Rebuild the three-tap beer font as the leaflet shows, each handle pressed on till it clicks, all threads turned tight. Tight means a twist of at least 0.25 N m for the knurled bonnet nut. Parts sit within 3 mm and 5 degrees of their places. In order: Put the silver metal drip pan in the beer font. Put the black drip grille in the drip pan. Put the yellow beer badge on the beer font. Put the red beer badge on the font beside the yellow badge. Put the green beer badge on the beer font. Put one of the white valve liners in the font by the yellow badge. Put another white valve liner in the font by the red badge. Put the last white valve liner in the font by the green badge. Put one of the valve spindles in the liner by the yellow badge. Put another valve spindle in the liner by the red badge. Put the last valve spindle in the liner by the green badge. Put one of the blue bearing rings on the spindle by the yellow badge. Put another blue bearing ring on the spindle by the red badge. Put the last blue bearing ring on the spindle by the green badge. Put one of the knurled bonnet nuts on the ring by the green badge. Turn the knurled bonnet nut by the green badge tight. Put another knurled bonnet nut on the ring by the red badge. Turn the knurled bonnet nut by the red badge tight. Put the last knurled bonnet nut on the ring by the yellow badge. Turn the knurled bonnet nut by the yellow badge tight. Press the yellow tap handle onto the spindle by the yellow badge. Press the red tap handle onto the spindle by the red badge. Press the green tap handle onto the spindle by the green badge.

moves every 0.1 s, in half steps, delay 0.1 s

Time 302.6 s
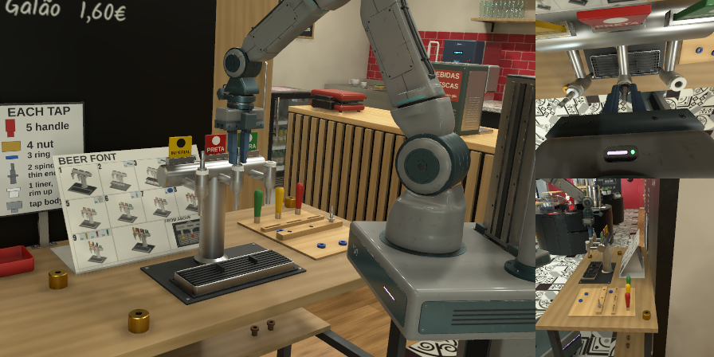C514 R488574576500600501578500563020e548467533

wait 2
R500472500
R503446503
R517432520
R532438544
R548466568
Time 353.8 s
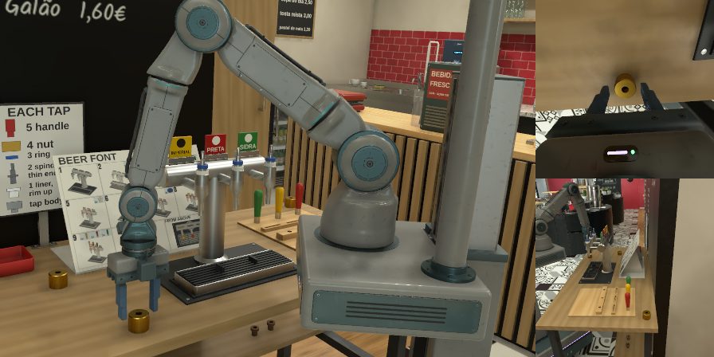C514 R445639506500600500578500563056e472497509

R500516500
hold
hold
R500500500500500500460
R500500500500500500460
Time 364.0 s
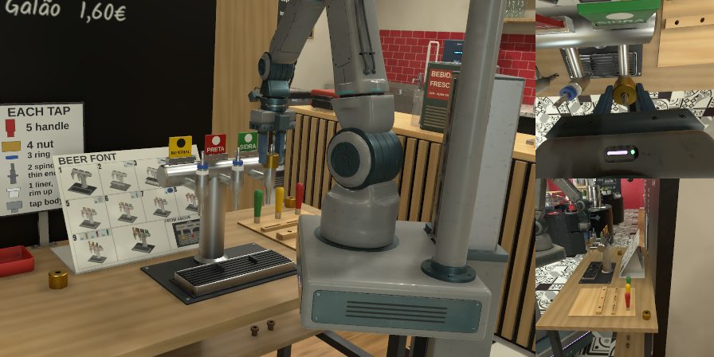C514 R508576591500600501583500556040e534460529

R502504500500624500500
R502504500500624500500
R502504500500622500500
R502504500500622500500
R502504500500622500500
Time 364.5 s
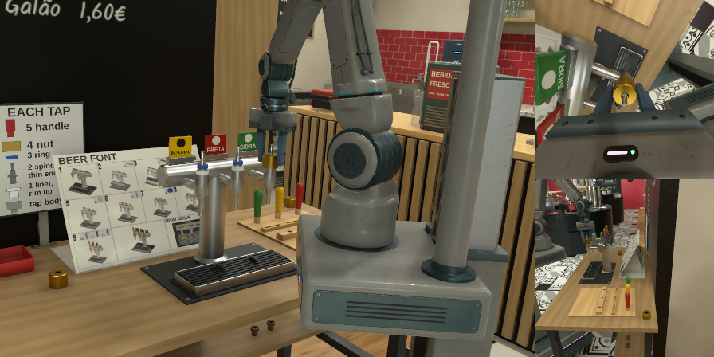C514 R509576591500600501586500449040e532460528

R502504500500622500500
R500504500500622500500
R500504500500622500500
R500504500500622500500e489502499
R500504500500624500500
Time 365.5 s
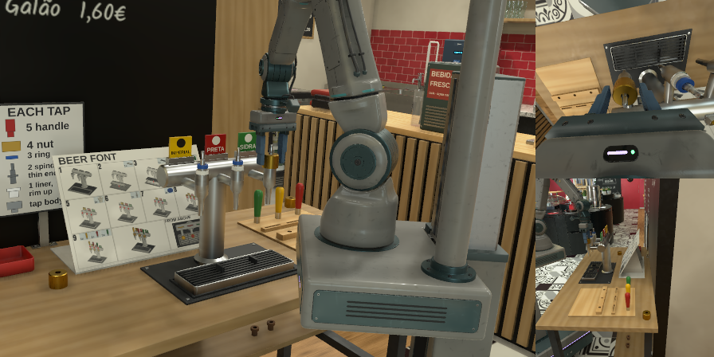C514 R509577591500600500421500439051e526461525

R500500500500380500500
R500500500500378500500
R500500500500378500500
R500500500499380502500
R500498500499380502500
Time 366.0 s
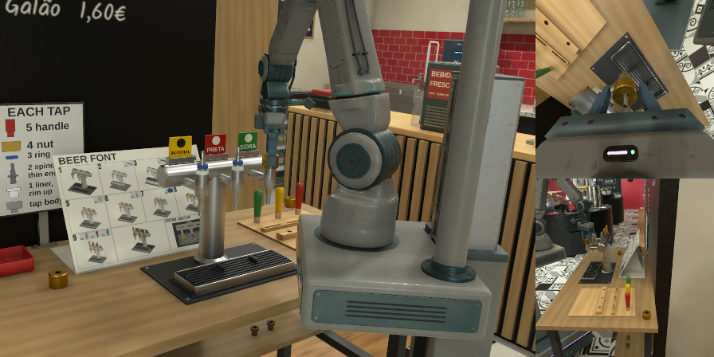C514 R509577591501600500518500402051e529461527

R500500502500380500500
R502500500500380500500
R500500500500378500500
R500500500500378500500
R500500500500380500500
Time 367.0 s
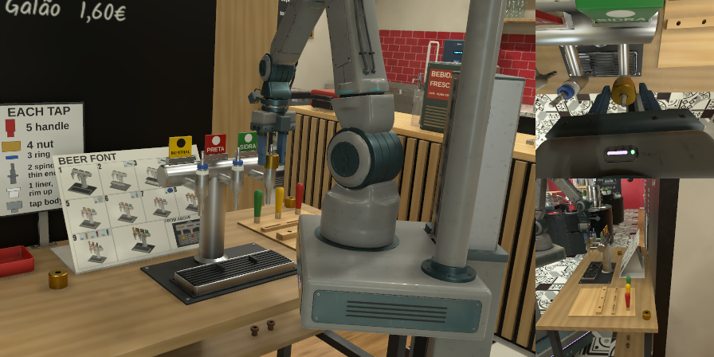C514 R509576591500600500566500575051e534460530

R500500500500378502500
R500500500500380502500
R500500500500380500500
R500500500500380500500
R500500502500380500500
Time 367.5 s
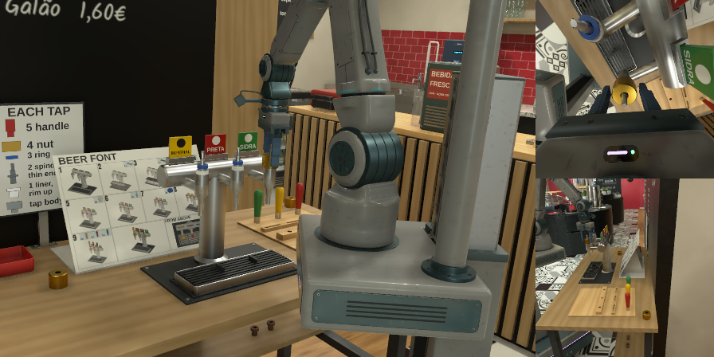C514 R509577591500600500460500592051e536460531

R502500501500378502500
R500500500500378502500
R500500500500388500500
R500498500500430500500
R500500500500474500500
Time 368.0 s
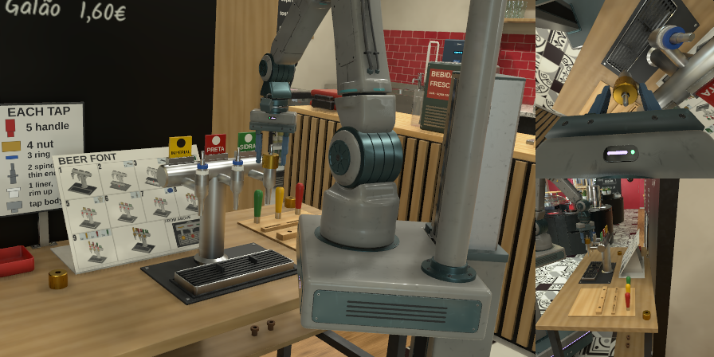C514 R509577591500600500400500506051e538460532

hold
hold
R500500500500552500476
R500500500500600500500
R502500500500620500500
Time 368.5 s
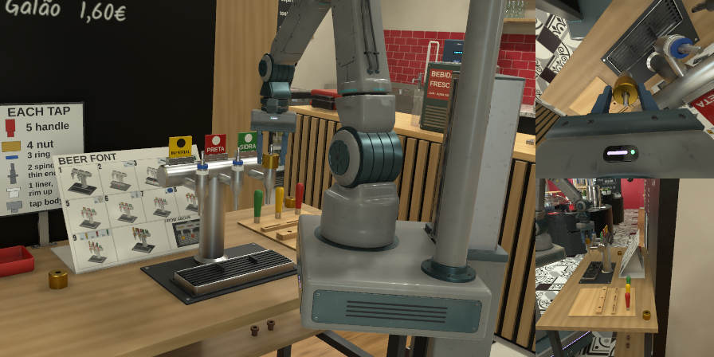C514 R508577591500600500400500508040e538460532

R502500500500622498500
R502500500500622498500
R500500500500620500500
R500500500500620498500
R500500502500620498500
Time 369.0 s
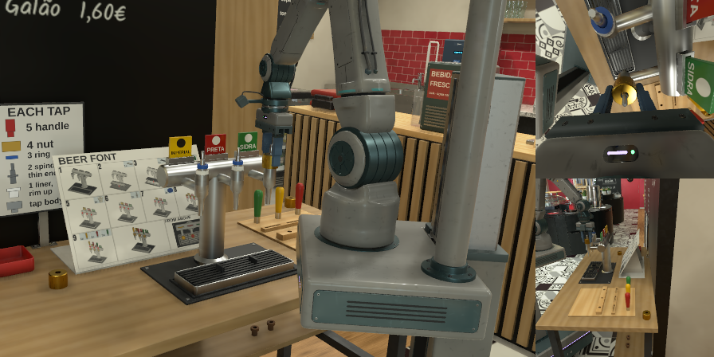C514 R509577591500600500464500593040e536460531

R500500502500622498500
R500500502500622500500
R499500504500620500500
R499500504500620500500e496502501
R501500504500622500500
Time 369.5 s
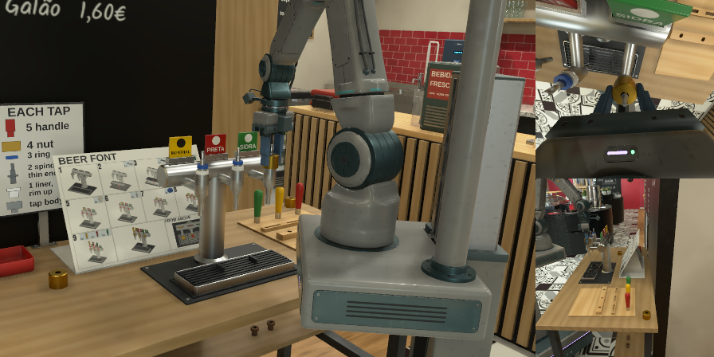C514 R509577590500600500568500573040e534460529

R501500506500622500500
R501500506500622500500
R501500506500622498500
R503500505500620498500
R503500505500620500500
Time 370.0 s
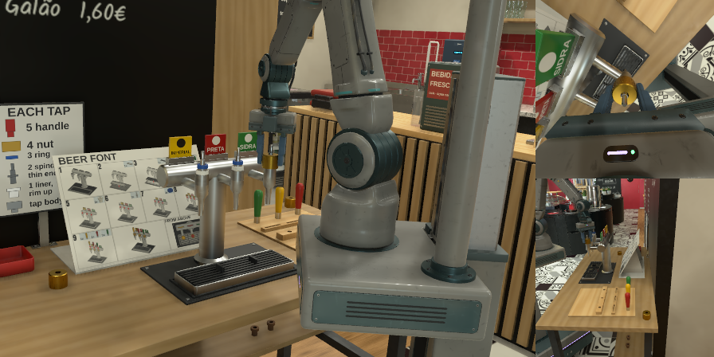C514 R508577590500600500595500469041e532460529

R503500505500622498500
R505500505500622498500
R505500505500622498500
R505500503500620498500
R505500503500620498500
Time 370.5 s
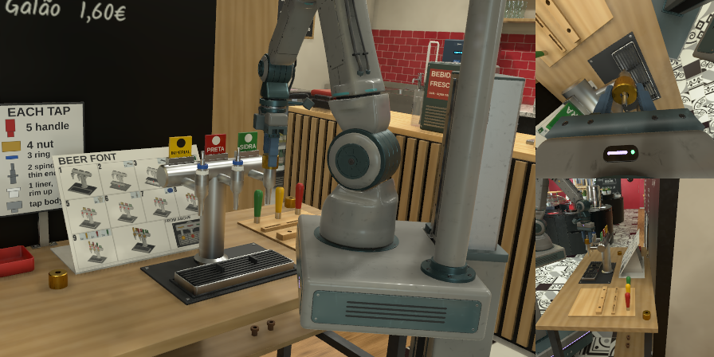C514 R508577591500600500514500401040e529461527

R507500502500622498500
R506500500498622499500
R506500500498604499511e489502497
R504500501500522500500
R502500500500432500500
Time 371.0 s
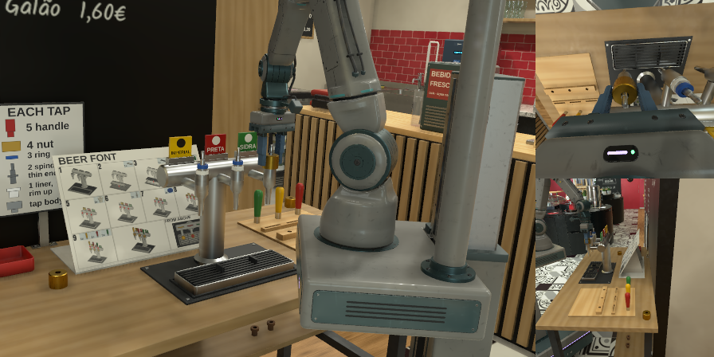C514 R509577591500600500419500441051e525462526

R500500500498388500500
R500500500498378500500
R500500500500378500500
R500500498500378500500
R500498498500380500500
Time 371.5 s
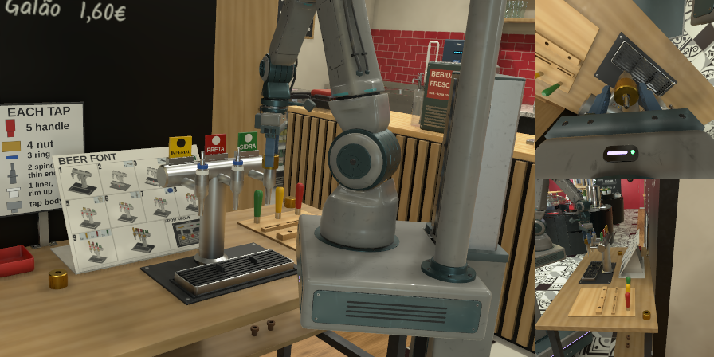C514 R509577591500600500495500400051e529461527

R500498500500380502500
R500500500500380502500
R500500502500380500500
R500500502500380500500
R500500500498380500500
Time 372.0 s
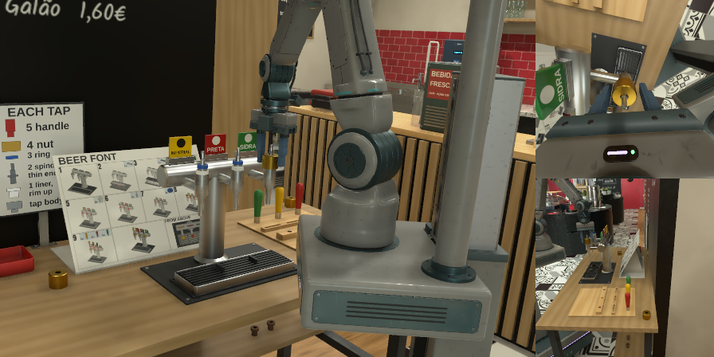C514 R509577591500600500588500452051e532461529

R502500500500378500500
R500500500500378500500
R500500500500380500500
R500500500500380500500
R500500500500380500500
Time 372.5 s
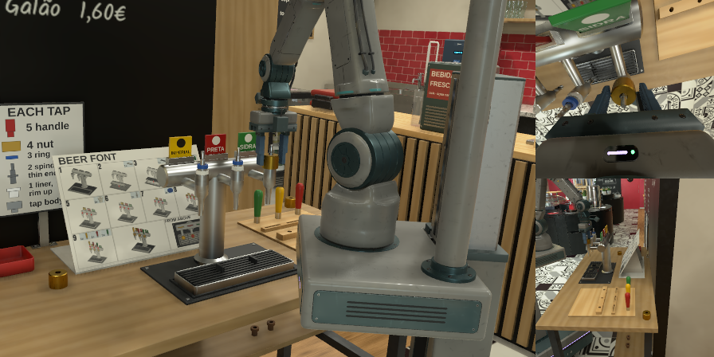C514 R509577591500600500581500559051e534460530

R500500500500380500500
R500500500500378500500
R500500500500378500500
R500500500500380500500
R500498500499380502500
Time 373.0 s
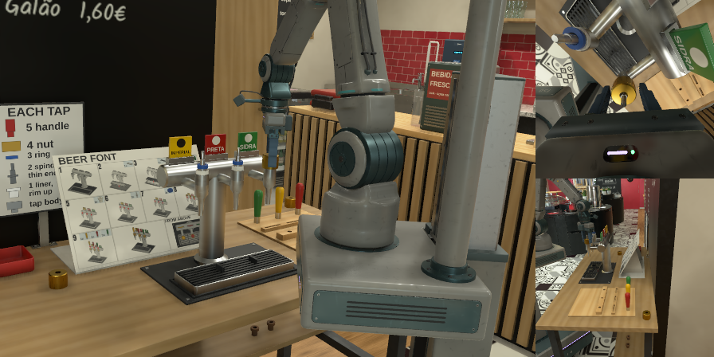C514 R509577591501600500481500598051e536460531

R500498500499380502500
R500500500500380500500
R500500500502380500500
R500500500500386502500
R500500500500428502500
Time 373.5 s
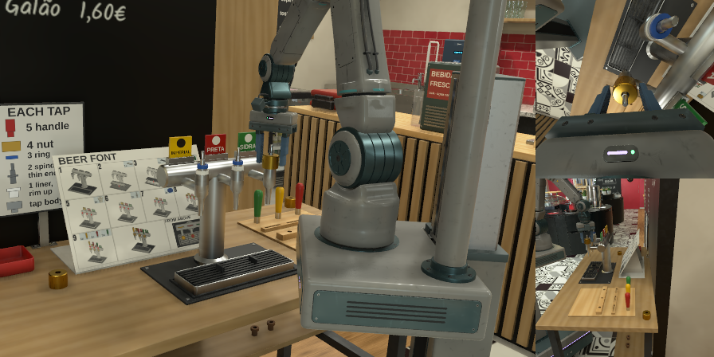C514 R509577591501600500404501526051e538460532

R500500500500474500500
hold
hold
R500500500500552500475
R500500500500600500500
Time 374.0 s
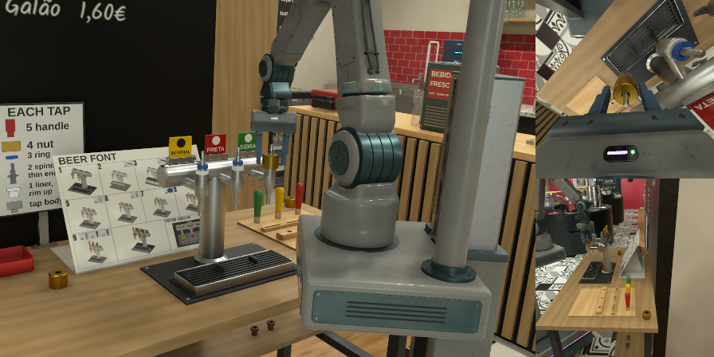C514 R509577591500600500400500494051e539460532

R504500499500620498500
R502500500500622498500
R502500500500622500500
R500500500500620500500
R500500500500620498500
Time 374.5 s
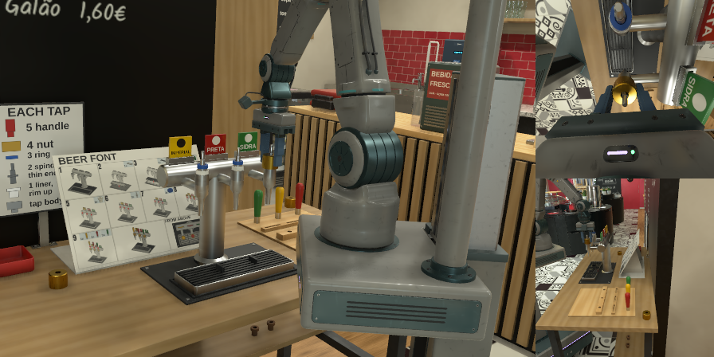C514 R509577591500600500444500583040e537460531

R500500502500620498500
R500500502500622500500
R499500502500622500500
R499500504500620500500
R499500504500620500500
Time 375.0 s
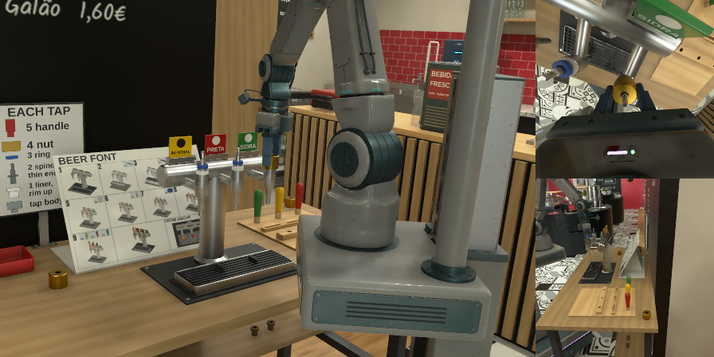C514 R509577591500600500551500586040e534460530

R499500504500622500500e496500501
R501502506500622500500
R501502506500622500500
R501502506500620500500
R503502505500620498500
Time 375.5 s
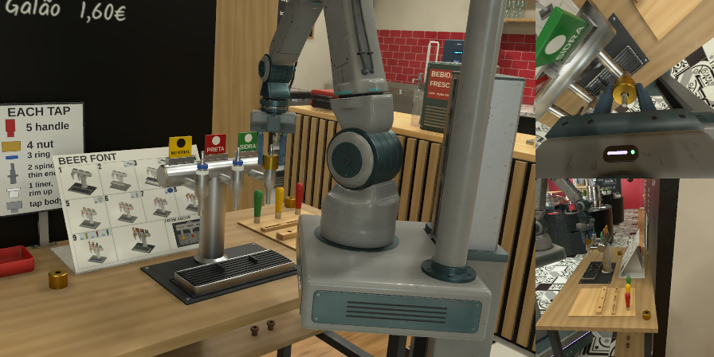C514 R508577590500600500600500491040e533460529

R503502505500622498500
R503502505501622498500
R505500505501622498500
R505500505500622498500
R505500503500620500500
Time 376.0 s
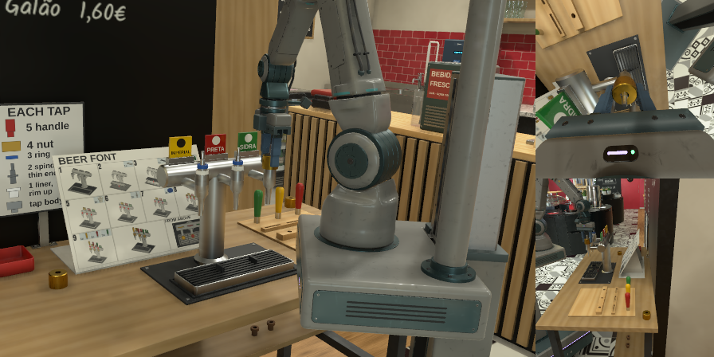C514 R508577591500600500535500406040e529461528

R505500503500620500500
R507500502500622498500
R507500502500622498500
R506500500500604498511e487504497
R504500501500522500500
